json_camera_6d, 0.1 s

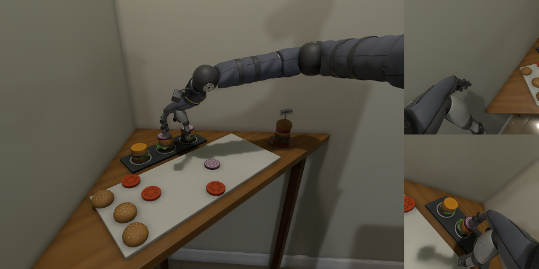R -86 -5 767, -1 88 48, -82 -28 50, 80, tips 15 -1 125, 24 94 126, 6 94 125, -10 41 65, -21 39 59. L -250 32 197, 1 88 47, 91 18 -36, 96, tips 15 12 123, 21 -106 124, 4 -106 125, -13 -107 122, -28 -104 102. Camera 443, -1 -88 -47
{"right": {"position": [-0.086, -0.005, 0.767], "rotation": [-0.571, 0.389, -0.723, -0.821, -0.276, 0.500], "gripper": 0.080, "thumb": [0.015, -0.001, 0.125], "index": [0.024, 0.094, 0.126], "middle": [0.006, 0.094, 0.125], "ring": [-0.010, 0.041, 0.065], "little": [-0.021, 0.039, 0.059]}, "left": {"position": [-0.250, 0.032, 0.197], "rotation": [0.405, -0.435, 0.804, 0.914, 0.181, -0.362], "gripper": 0.096, "thumb": [0.015, 0.012, 0.123], "index": [0.021, -0.106, 0.124], "middle": [0.004, -0.106, 0.125], "ring": [-0.013, -0.107, 0.122], "little": [-0.028, -0.104, 0.102]}}

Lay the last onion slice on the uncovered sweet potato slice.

{"right": {"position": [-0.043, 0.015, 0.746], "rotation": [-0.586, 0.384, -0.714, -0.811, -0.275, 0.517], "gripper": 0.080, "thumb": [0.015, -0.001, 0.124], "index": [0.024, 0.095, 0.126], "middle": [0.006, 0.095, 0.125], "ring": [-0.010, 0.041, 0.066], "little": [-0.021, 0.039, 0.059]}, "left": {"position": [-0.250, 0.032, 0.197], "rotation": [0.404, -0.434, 0.805, 0.915, 0.181, -0.361], "gripper": 0.096, "thumb": [0.015, 0.012, 0.123], "index": [0.021, -0.106, 0.124], "middle": [0.004, -0.106, 0.125], "ring": [-0.013, -0.107, 0.122], "little": [-0.028, -0.104, 0.102]}}
